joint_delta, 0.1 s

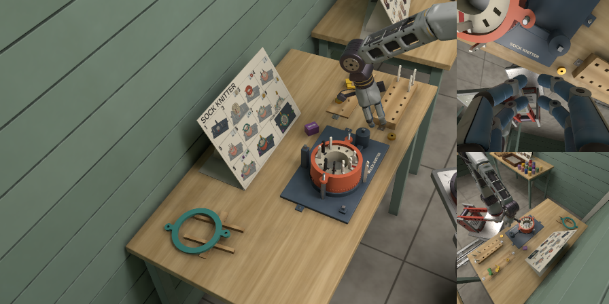R joints 36 10 119 -6 69 65, 581 -226 180, -31 11 -94, -15 -99 -7, 13, tips 18 -15 147, 18 15 147, -18 14 146, -18 -15 146. Torso joints 312. Camera 1029 940 1335, 2 -69 -72, -99 8 -10

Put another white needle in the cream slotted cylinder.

R598487517479452295499t500499501i500500500m500500500r500500500
